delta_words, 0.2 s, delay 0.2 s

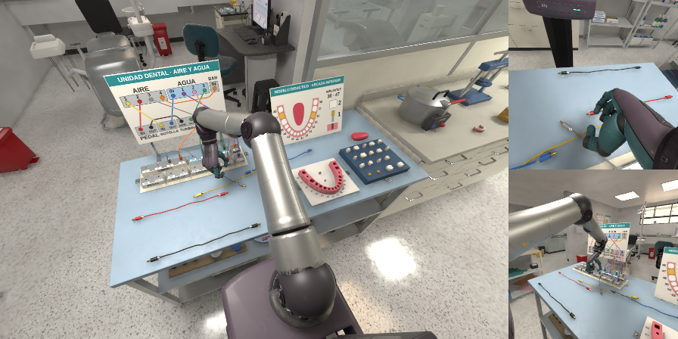R -123 671 549, 41 91 8, -24 19 -95, 13, tips 17 27 106, 18 66 108, 6 44 74, -10 40 66, -21 39 60. Base. Camera 1604, 0 77 64, 100 0 0

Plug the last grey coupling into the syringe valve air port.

R right 37 down 62 near 8 tipnear 12 ccw 6 tipright 3t500500500i500500500m500500500r500500499l500500500 B500500500
